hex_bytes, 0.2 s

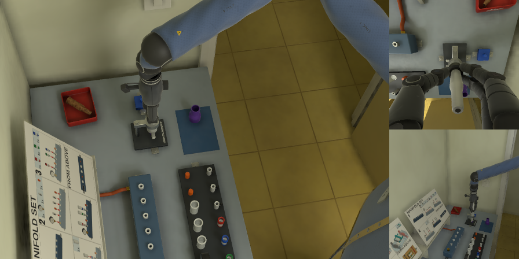R -49 1593 950, 0 100 0, -11 0 99, 21, tips 0 -21 176, 15 21 177, -15 24 177. Base. Camera 2558, 5 87 49, 100 -5 0

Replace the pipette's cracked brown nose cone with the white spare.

800800800800800800F59800800800800800800800800800800800800
